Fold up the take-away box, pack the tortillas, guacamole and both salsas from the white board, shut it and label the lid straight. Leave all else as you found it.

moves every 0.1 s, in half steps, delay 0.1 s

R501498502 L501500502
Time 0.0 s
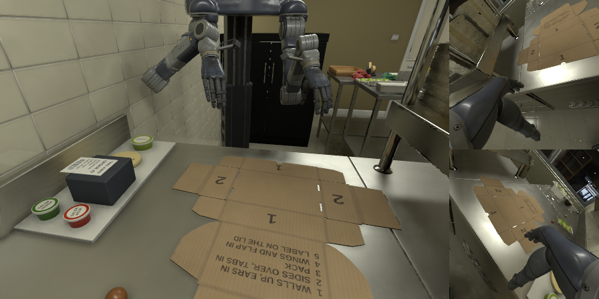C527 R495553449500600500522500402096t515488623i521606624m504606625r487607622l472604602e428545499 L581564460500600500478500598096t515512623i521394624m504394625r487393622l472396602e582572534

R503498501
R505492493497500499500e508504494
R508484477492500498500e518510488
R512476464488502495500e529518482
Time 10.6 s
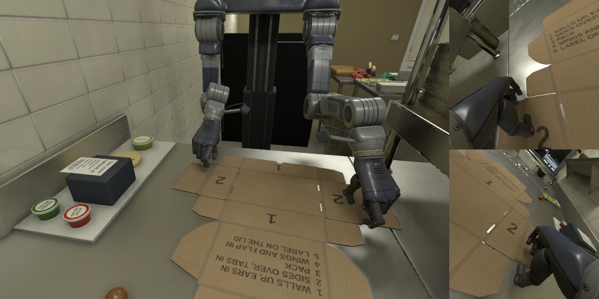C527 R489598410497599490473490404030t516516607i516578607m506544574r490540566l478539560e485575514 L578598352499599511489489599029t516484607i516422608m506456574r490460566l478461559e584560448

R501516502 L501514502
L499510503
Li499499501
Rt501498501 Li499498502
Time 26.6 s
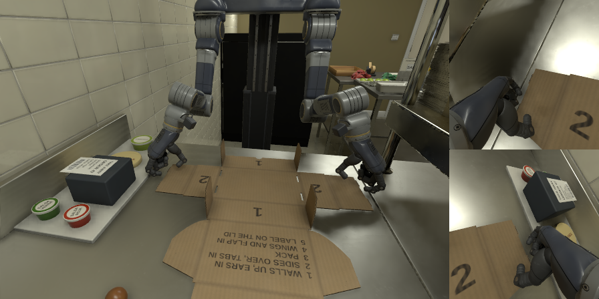C527 R457599401519598509412521456030t516516607i516578607m506544574r490540566l478539560e477568483 L591599382485598514429479567029t516484607i516423608m506456574r490460566l478461559e587570467

R512502501 L488502504i500499500
R516502500 L484502504
R516500500i500500501 L484500504i500499500
R512496501500496500500i500499501 L490496503501502502500
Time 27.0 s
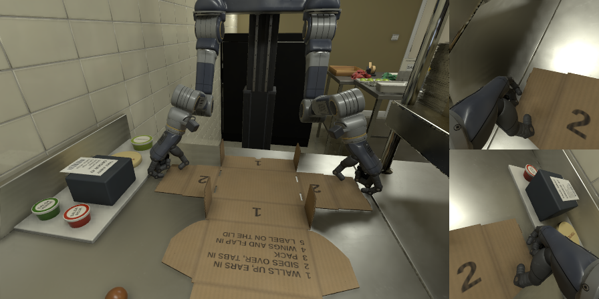C527 R459599401518598509412520457031t516516607i516580607m506544574r490540566l478539560e477568483 L589599383485598514429480567031t516484607i516421608m506456574r490460566l478461559e587570467

R507490501501492497500 L495490503501506502500i500503500
R505484502501490497500i501495500 L496484502500508500500i501505499
R505478502500492500500i501494499 L497478504500508500500i501506499
R508472502500492500500i501493499 L494472506501508502500i501507498
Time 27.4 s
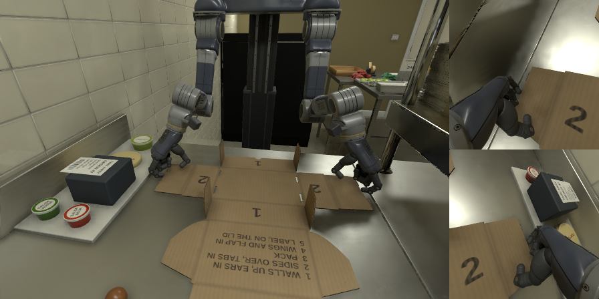C527 R460597401518598510414521453032t516516607i515582609m506544574r490540566l478539560e477568483 L589597383486598515431480569032t516484607i515418608m506456574r490460566l478461559e587570467

R510466502499492498500i501492498 L491468505501508502500i501508498
R516466500499490498500 L485464506498510501500
R522466499500490500500i502491498 L479464507498510501500i501509498
R531464499500490500500i502490498 L470464507501510502500i501510498
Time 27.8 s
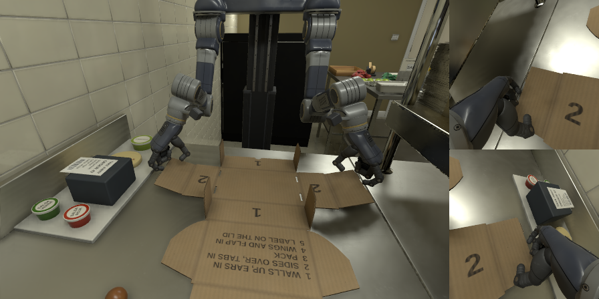C527 R461590401517598510416520449032t516516607i515582608m506544574r490540566l478539560e477567481 L587589384486598515434480573032t516484607i515418608m506456574r490460566l478461559e586569465

R538466498501490497500i502490498 L464466508503510501500
R546470498501490497500i502490498 L456470512501510502500i501510499
R548476497502490499500 L455476513500508500500
R546488498502492499500 L456488512503508501500
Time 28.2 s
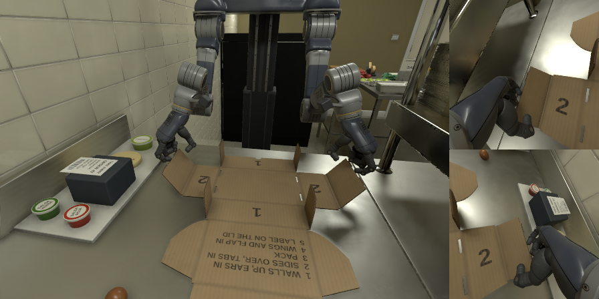C527 R468582400517598511419520444029t516516607i517575606m506544574r490540566l478539560e478566477 L580582385487598515439480576028t516484607i516425606m506456574r490460566l478461559e584568462

R540500499502492499500i500497500 L462500509503508501500i500502501
R534510500500492500500i500499501 L468510508500508500500i500500501
R527514499500492500500i499501501 L474514507500508500500i500499501
R523512501499492498500i500502501 L479512507500508500500i500498501
